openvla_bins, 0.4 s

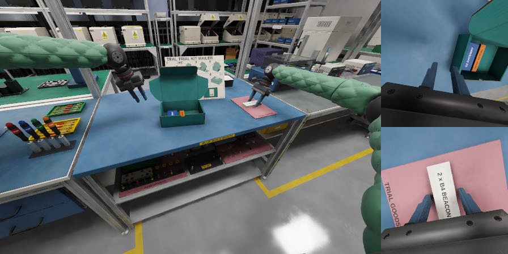R 423 -164 893, -32 81 49, -33 -59 74, 59. L -249 -144 668, 24 64 73, 96 -28 -7, 30. Base. Head -8 38. Camera 454, 0 -78 -62

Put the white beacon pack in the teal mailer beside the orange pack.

128 128 128 128 128 128 77 128 128 128 128 128 128 71 128 128 128 128 128
